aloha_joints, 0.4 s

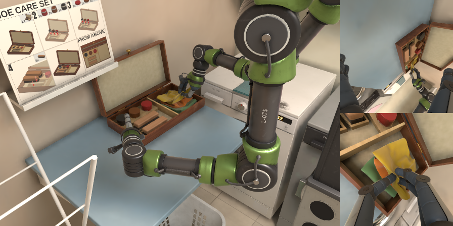R joints 7 18 70 20 -91 15, 653 -235 971, 58 3 -81, 72 -49 50, 0, tips 0 -8 144, 12 5 147, -12 8 145. L joints 26 -11 97 85 -63 103, 505 213 1031, 45 -54 -71, 69 -29 66, 126, tips 0 103 127, 12 -101 129, -12 -100 130. Torso joints 839. Base. Camera -179 808 1815, 53 -61 -59, -75 -66 -1
[0.455, -0.194, 1.693, 1.479, -1.100, 1.792, 1.00, 0.000, 0.103, 0.127, 0.012, -0.101, 0.129, -0.012, -0.100, 0.130, 0.114, 0.318, 1.224, 0.340, -1.596, 0.270, 0.00, 0.000, -0.008, 0.144, 0.012, 0.005, 0.147, -0.012, 0.008, 0.145, 0.839, 0.000, 0.000, 0.000]

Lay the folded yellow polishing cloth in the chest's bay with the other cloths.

[0.455, -0.195, 1.693, 1.479, -1.100, 1.792, 1.00, 0.000, 0.103, 0.126, 0.012, -0.102, 0.128, -0.012, -0.103, 0.128, 0.108, 0.315, 1.199, 0.332, -1.577, 0.289, 0.00, 0.000, 0.005, 0.138, 0.012, -0.009, 0.140, -0.012, 0.000, 0.142, 0.839, 0.000, 0.000, 0.000]
